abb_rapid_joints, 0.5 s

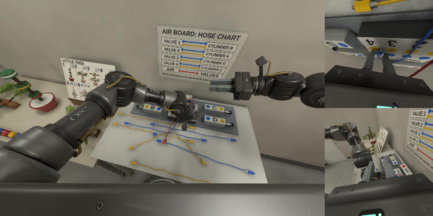R joints 110 73 -122 127 -4 16 82, 476 -204 341, 33 90 -28, 94 -34 0, 27. L joints 79 -12 -112 80 -40 -44 -44, 544 -185 66, 59 -39 -71, 55 83 0, 24. Torso joints 782. Base. Head 0 53. Camera 125 0 650, 61 0 -80, 0 -100 0
T_ROB_R: MoveAbsJ [109.8,72.7,-121.8,127.4,-3.9,15.7,82.1], vmax, fine, tool0;
T_ROB_R: g_MoveTo 27.2;
T_ROB_L: MoveAbsJ [78.9,-12.1,-111.5,80.3,-39.5,-43.9,-44.2], vmax, fine, tool0;
T_ROB_L: g_MoveTo 24.5;
Set_torso [781.9];
Set_base [0.0,0.0,0.0];
Set_head [0.1,52.7];

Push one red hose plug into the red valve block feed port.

T_ROB_L: MoveAbsJ [78.8,-12.2,-111.7,80.1,-39.3,-43.9,-44.4], vmax, fine, tool0;
T_ROB_L: g_MoveTo 0.5;
